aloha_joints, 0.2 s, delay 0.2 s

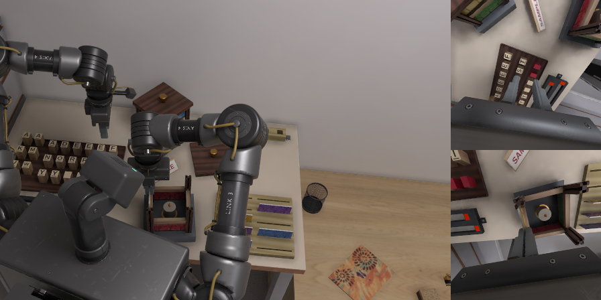R joints 123 -6 -101 109 -65 26 3, 380 48 152, 0 0 -100, 43 -90 0, 2. L joints 132 31 -120 110 -72 31 100, 490 250 201, 0 0 -100, -90 -43 0, 28. Torso joints 720. Base. Camera -323 -337 1266, 63 16 -76, 35 -93 10
[2.297, 0.546, -2.092, 1.922, -1.263, 0.535, 1.745, 0.25, 2.140, -0.113, -1.757, 1.904, -1.139, 0.449, 0.044, 0.02, 0.720, 0.000, 0.000, 0.000]

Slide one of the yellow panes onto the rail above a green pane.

[2.297, 0.546, -2.092, 1.921, -1.263, 0.535, 1.745, 0.25, 2.086, -0.124, -1.789, 1.915, -1.126, 0.383, 0.052, 0.00, 0.720, 0.000, 0.000, 0.000]
